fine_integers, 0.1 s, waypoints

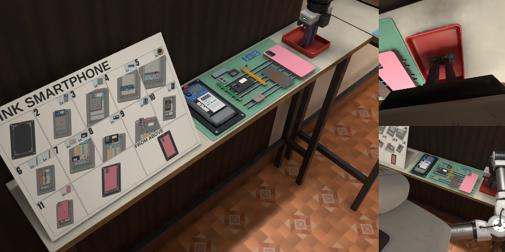R 755 -174 15, 0 0 -100, 9 -100 0, 15. Base. Camera 95 782 783, 55 -40 -74, -58 -81 1
75479,-17435,1543,-31344,-1482,3,1482,0,0,0

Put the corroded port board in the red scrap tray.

75482,-17441,2924,-31334,-1501,2,1482,41,-46,-1
